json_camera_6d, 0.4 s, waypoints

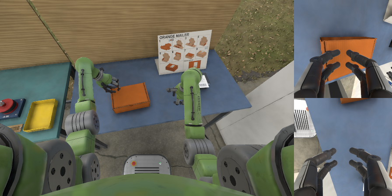R 193 2 785, -2 37 93, -4 -93 37, 32, tips 18 -24 147, 18 24 147, -18 24 147, -18 -24 146. L -209 -65 827, 41 37 84, 88 -40 -26, 14, tips 18 15 147, 18 -15 147, -18 -15 147, -18 15 147. Base. Head 0 60. Camera 1600, 0 -50 -87
{"right": {"position": [0.193, 0.002, 0.785], "rotation": [-0.999, 0.026, -0.036, -0.038, -0.929, 0.367], "gripper": 0.032, "thumb": [0.018, -0.024, 0.147], "index": [0.018, 0.024, 0.147], "middle": [-0.018, 0.024, 0.147], "ring": [-0.018, -0.024, 0.146]}, "left": {"position": [-0.209, -0.065, 0.827], "rotation": [-0.237, -0.842, 0.485, 0.881, -0.397, -0.258], "gripper": 0.014, "thumb": [0.018, 0.015, 0.147], "index": [0.018, -0.015, 0.147], "middle": [-0.018, -0.015, 0.147], "ring": [-0.018, 0.015, 0.147]}, "base": [0.000, 0.000, 0.000], "head": [0.000, 1.048]}

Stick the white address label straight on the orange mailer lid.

{"right": {"position": [0.332, -0.025, 0.825], "rotation": [-0.998, 0.054, -0.041, -0.049, -0.991, -0.125], "gripper": 0.032, "thumb": [0.018, -0.024, 0.147], "index": [0.018, 0.023, 0.147], "middle": [-0.018, 0.024, 0.147], "ring": [-0.018, -0.024, 0.147]}, "left": {"position": [-0.209, -0.065, 0.827], "rotation": [-0.236, -0.844, 0.482, 0.882, -0.394, -0.257], "gripper": 0.014, "thumb": [0.018, 0.015, 0.147], "index": [0.018, -0.015, 0.147], "middle": [-0.018, -0.015, 0.147], "ring": [-0.018, 0.015, 0.147]}, "base": [0.000, 0.000, 0.000], "head": [0.002, 1.047]}
